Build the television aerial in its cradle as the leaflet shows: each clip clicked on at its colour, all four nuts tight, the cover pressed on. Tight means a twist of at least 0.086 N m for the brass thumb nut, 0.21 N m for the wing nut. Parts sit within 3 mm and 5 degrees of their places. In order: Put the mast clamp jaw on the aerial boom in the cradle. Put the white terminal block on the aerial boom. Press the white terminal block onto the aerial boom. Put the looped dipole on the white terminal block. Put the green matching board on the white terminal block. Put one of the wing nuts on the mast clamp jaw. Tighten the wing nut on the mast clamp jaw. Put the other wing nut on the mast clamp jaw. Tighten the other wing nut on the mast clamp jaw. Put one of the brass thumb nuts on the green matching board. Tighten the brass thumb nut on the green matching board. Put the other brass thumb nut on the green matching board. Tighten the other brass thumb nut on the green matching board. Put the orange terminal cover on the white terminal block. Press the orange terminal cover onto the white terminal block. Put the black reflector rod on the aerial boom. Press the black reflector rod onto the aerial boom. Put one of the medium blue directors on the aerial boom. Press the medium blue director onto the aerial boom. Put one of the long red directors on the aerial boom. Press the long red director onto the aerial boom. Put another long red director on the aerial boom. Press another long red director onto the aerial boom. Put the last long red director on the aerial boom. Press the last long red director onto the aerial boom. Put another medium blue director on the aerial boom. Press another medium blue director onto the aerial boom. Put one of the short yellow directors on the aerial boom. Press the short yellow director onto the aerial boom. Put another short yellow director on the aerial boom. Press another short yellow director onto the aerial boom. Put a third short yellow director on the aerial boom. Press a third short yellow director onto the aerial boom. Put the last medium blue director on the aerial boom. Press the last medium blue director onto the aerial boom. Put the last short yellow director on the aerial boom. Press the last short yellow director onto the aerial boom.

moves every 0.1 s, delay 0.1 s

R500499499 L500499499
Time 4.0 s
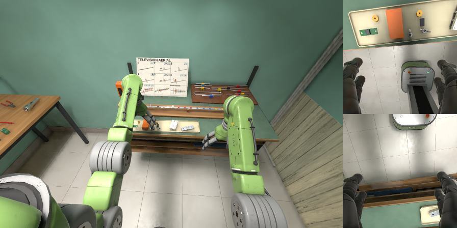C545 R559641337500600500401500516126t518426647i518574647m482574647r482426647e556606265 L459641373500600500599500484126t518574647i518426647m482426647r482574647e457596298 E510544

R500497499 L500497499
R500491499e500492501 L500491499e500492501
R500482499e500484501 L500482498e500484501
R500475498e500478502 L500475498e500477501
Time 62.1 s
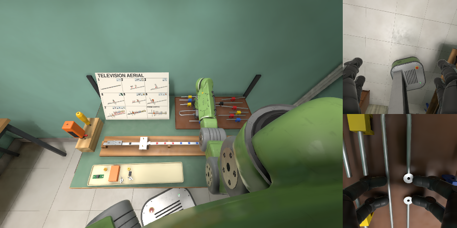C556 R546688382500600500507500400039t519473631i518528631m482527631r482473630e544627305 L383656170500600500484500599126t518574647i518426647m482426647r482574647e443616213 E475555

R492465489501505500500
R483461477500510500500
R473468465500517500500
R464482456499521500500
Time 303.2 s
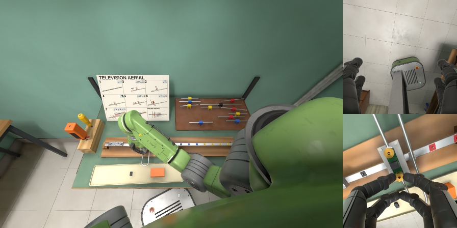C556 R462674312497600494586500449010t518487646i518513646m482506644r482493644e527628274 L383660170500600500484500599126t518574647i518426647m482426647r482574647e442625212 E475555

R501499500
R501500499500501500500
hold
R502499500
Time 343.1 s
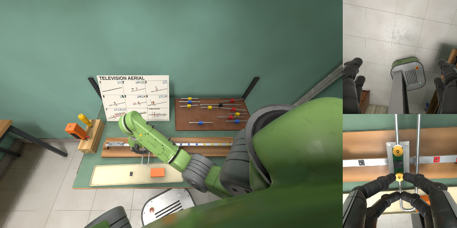C556 R464675312500600494599500489010t518486646i518513646m482507643r482494643e527626274 L383661170500600500484500599126t518574647i518426647m482426647r482574647e442626212 E475555

R497500502499536500500
hold
R501499500
hold
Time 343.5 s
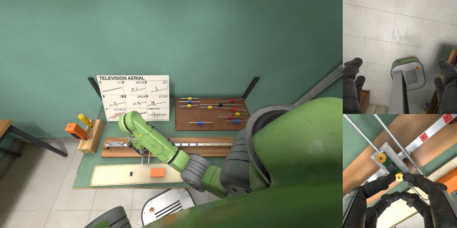C556 R462675312497600494580499440010t518486646i518513646m482507644r482494643e527629274 L383661170500600500484500599126t518574647i518426647m482426647r482574647e442626212 E475555

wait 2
Rt500505499i500495498m500498499r500502499
R502500500501496500500t500499500i500499500m500499500r500501500
R504501498501476500500i500501500m500501500r500499500
R507501497500454500500t500498500i500501500m500502500r500498500
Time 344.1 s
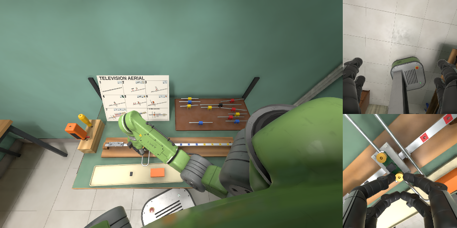C556 R462675313497600495581500442012t518486646i518513646m482507644r482494644e527629274 L383661170500600500484500599126t518574647i518426647m482426647r482574647e442626212 E475555

R509501498499443500500t500498500i500502500m500503500r500497500
R509501500500445500500t500498500
R507500500500465500500t500499500
R503499500500486500500i500502500m500505501r500495501
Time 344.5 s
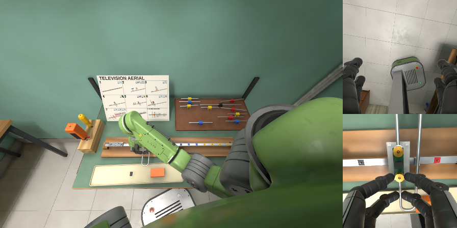C556 R465676312501600494599500517017t518483646i518516646m482510644r482491644e528625274 L383661170500600500484500599126t518574647i518426647m482426647r482574647e442626212 E475555

Rm500506502r500493502
Rt501499500m500506502r500493502
R501500499t501502500i500497500m500500501r500499502
Rt501504500i500495500m500497501r500502501
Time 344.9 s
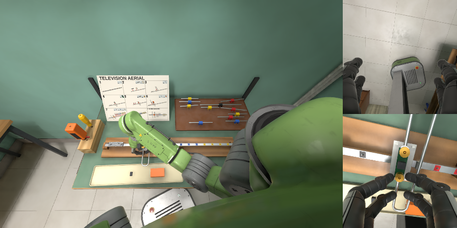C556 R465676312502600494597500523019t518483646i518517646m482515646r482485645e527624274 L383661170500600500484500599126t518574647i518426647m482426647r482574647e442626212 E475555

Rt500504500
Rt500501499i500498499m500499499
R501499500500501500500t500503498i500493497m500495497r500506497
Rt500507497i500489495m500490495r500510495
